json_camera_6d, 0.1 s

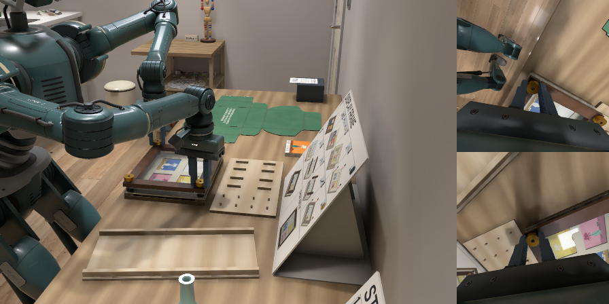R -69 72 1151, 0 92 40, -93 -15 33, 23. L -211 -34 1390, 0 92 40, 99 -5 12, 23. Base. Camera 588, 0 -92 -40
{"right": {"position": [-0.069, 0.072, 1.151], "rotation": [-0.365, 0.373, -0.853, -0.931, -0.149, 0.334], "gripper": 0.023}, "left": {"position": [-0.211, -0.034, 1.390], "rotation": [-0.130, -0.397, 0.908, 0.992, -0.050, 0.120], "gripper": 0.023}, "base": [0.000, 0.000, 0.000]}

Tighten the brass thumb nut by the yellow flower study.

{"right": {"position": [-0.069, 0.072, 1.151], "rotation": [-0.363, 0.373, -0.854, -0.932, -0.148, 0.332], "gripper": 0.019}, "left": {"position": [-0.210, -0.034, 1.390], "rotation": [-0.124, -0.395, 0.910, 0.992, -0.051, 0.113], "gripper": 0.019}, "base": [0.000, 0.000, 0.000]}
